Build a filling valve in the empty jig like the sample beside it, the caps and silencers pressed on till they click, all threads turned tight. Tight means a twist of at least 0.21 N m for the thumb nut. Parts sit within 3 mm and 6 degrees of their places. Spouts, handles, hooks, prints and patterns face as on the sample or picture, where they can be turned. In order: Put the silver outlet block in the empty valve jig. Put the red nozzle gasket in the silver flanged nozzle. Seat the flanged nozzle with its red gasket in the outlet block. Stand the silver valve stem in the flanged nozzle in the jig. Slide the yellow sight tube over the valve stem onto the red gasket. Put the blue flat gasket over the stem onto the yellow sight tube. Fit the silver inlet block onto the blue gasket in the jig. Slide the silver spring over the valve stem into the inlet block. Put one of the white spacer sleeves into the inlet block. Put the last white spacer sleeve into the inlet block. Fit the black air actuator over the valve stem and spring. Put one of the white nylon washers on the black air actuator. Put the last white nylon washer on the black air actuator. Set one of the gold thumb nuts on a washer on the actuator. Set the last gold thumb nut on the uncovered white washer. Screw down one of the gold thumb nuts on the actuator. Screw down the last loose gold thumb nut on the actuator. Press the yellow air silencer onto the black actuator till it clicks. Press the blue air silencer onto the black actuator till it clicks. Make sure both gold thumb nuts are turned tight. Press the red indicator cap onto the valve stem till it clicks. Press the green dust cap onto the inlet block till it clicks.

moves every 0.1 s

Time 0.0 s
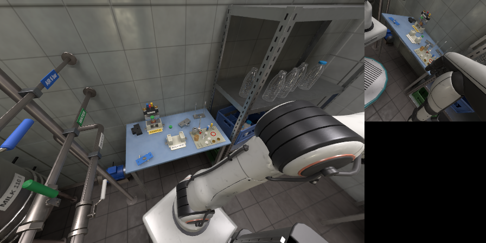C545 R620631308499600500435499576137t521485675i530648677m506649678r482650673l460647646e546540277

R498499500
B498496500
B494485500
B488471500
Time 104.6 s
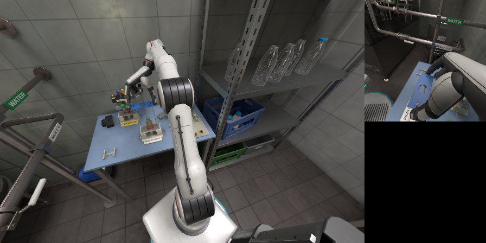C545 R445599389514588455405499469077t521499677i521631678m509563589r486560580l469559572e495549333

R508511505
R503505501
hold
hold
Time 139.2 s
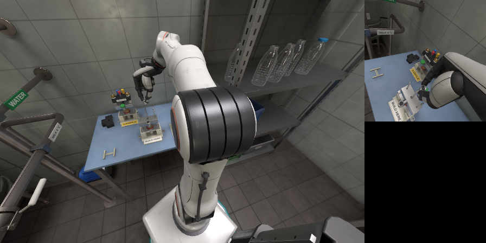C545 R448591390489598483420501560004t521549676i522584678m509565589r486561579l469559572e509530285

R491512499
R498510499
Rt503510498
R501500500
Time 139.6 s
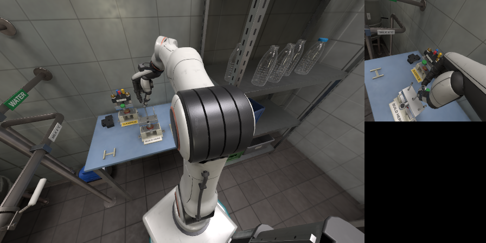C545 R447594390488598483420501560004t522549676i522584678m509565589r486561579l469559572e509530285

hold
hold
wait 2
R502499499
hold
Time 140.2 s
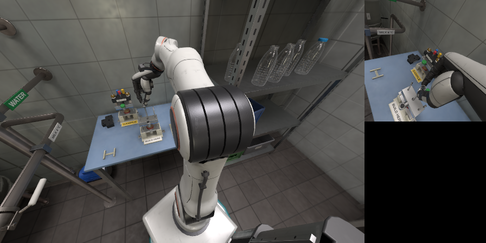C545 R447594390488598483420501560004t522549676i522584678m509565589r486561579l469559572e509530285

hold
R500500500
hold
R500500499
R500502498
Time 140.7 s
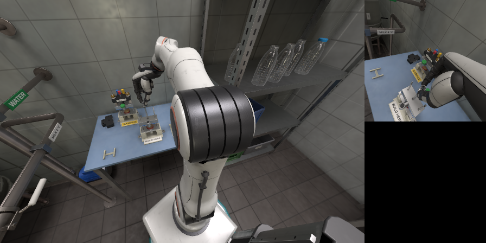C545 R447595390488598483420501560004t522549676i522584678m509565589r486561579l469559572e509530285

R500504499
R500505499
R500505500
R500504500
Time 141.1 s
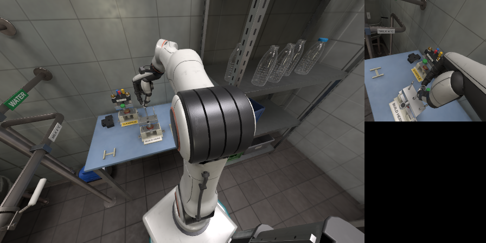C545 R447597390488598483420501560004t522549676i522584678m509565589r486561579l469559572e509530285

R501504499
R501504499
R500503500
R500501500
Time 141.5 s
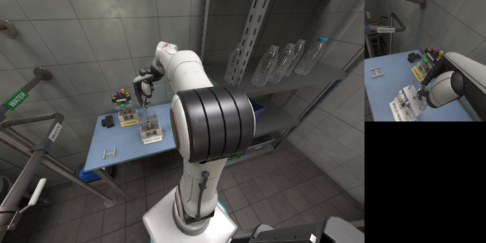C545 R447599390488598483420501560004t522549676i522584678m509565589r486561579l469559572e509530285

hold
hold
R501509499t501510497
R501519499
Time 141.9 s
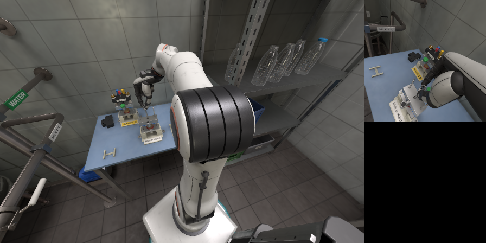C545 R447602390488598483420501560004t522549676i522584678m509565589r486561579l469559572e509530285

R501527500
R500530500
R500529499
R501524499501500500500
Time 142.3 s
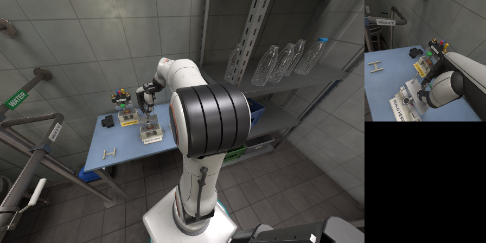C545 R447614390488598482420501560004t522549676i522584678m509565589r486561579l469559572e509530287

R501518500
R501512500
R500505499
R500501499
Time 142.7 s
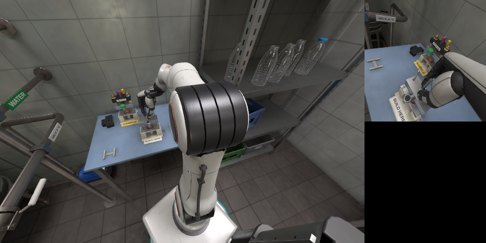C545 R447619390488598483420500560004t522549676i522584678m509565589r486561579l469559572e509530288

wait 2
Rt501507498i501493498
Rt500502499i500497499
Rt500499500i500501500
Rt500499500
Rt500499500i500502500
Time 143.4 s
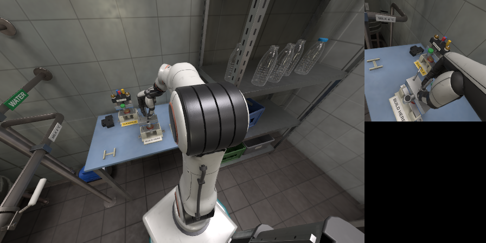C545 R447619390488598483420500560007t521547676i522586678m509565589r486561579l469559572e509530288

Rt500498500i499502500
Rt500497500i499503500
Rt500497500m500500503r500499502l500499502
Rm500500506r500499505l501498505
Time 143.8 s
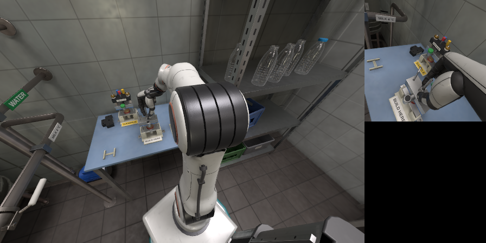C545 R447619390488598483420500560011t521544676i522589678m509564589r486560580l469559573e509530288

Ri500501500m500498510r500498505l502496506
Rt500499500m500495508r500498509l501498507
Rm499499508
Rm499500506r500499506l500501504
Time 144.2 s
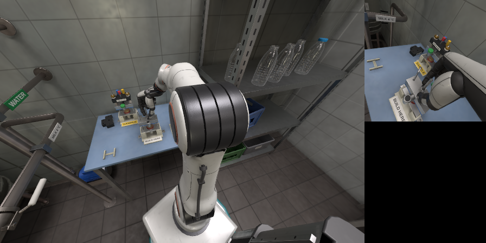C545 R447619390488598483420500560011t521543676i522590678m509560600r486557590l469556581e509530288

Rl500500503
Rm500500503r500500502
R501497500t500497500i499503500l501499502
R501487500t500492500i499508500r500500501
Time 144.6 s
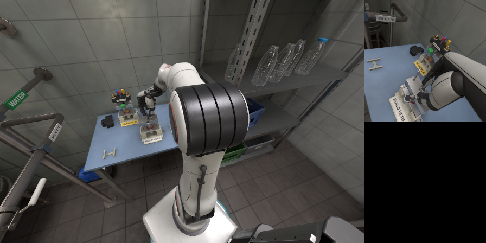C545 R447619390488598483420500560013t521542676i522591678m509561605r486557593l469555584e509530288

R501475499
R503464500
R507460501500501500500
R513464502500503500500
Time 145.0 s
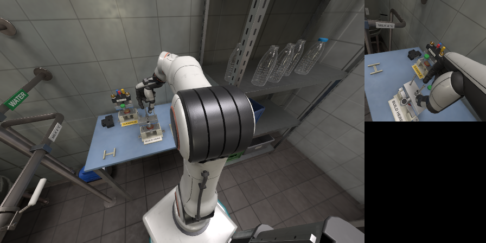C545 R448605390488598484420500560023t521535676i521598678m509561606r486557594l470555585e509530285

R520472503499505500500
R528483506499506500500
R534495508500508500500
R540508508500509500500
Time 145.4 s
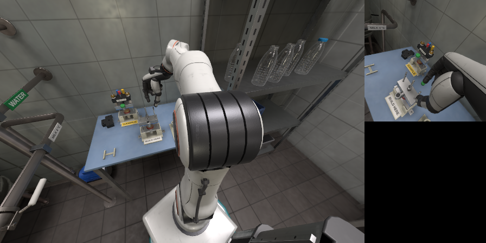C545 R460597393485598485427500568023t521535676i521598678m509561606r486557594l470555585e510530281

R544518509499510500500
R545526510499511499500
R545531509500511499500
R541534508501510499500
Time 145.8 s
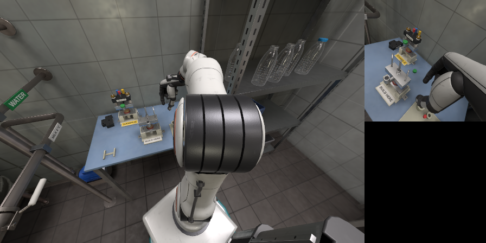C545 R479607397482598487438500579023t521535676i521598678m509561606r486557594l470555585e510530280

R540536508500509499500
R538538508500509499500
R536540508500509499500
R534542507500508498500
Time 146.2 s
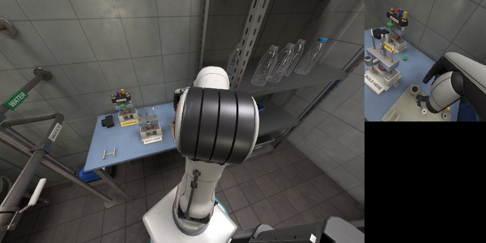C545 R496624401480597489450500587023t521535676i521598678m509561606r486557594l470555585e511530285

R532543506501507498500
R527542505501506499500
R521539504501505499500
R513531503501504499500
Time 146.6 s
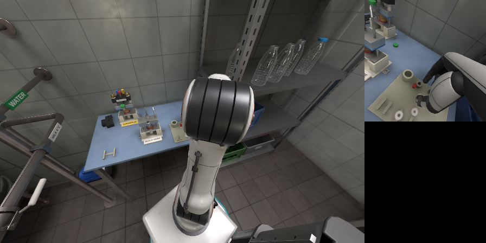C545 R508642403480597491458500591023t521535676i521598678m509561606r486557594l470555585e514531294

R505522501
R501512500
hold
R499499499500500499500
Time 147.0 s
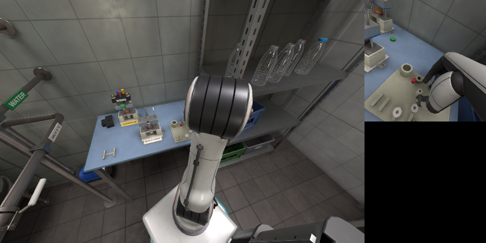C545 R509648404480598491460500592023t521535676i521598678m509561606r486557594l470555585e515532297

hold
hold
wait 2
R499500499
hold
